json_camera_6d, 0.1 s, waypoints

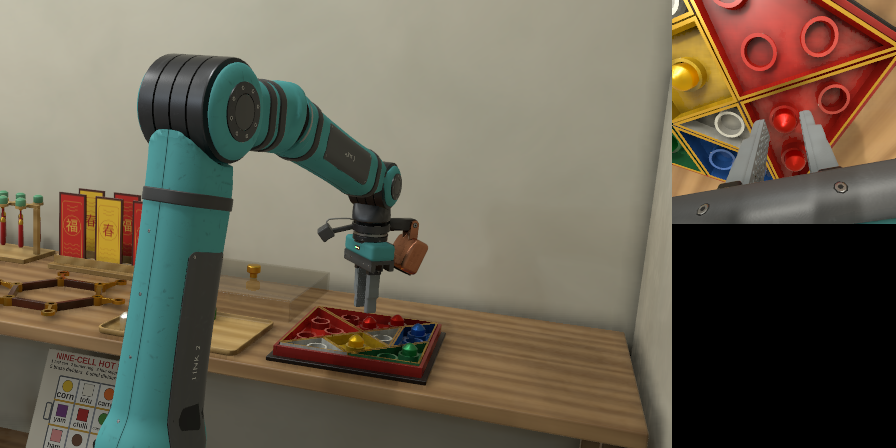R 54 147 1447, -7 98 18, -42 -19 89, 31. Camera 468, 7 -98 -18
{"arm": {"position": [0.054, 0.147, 1.447], "rotation": [-0.904, 0.017, -0.426, -0.421, -0.191, 0.887], "gripper": 0.031}}

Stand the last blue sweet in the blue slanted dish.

{"arm": {"position": [-0.028, 0.141, 1.427], "rotation": [-0.902, 0.014, -0.432, -0.427, -0.187, 0.885], "gripper": 0.031}}
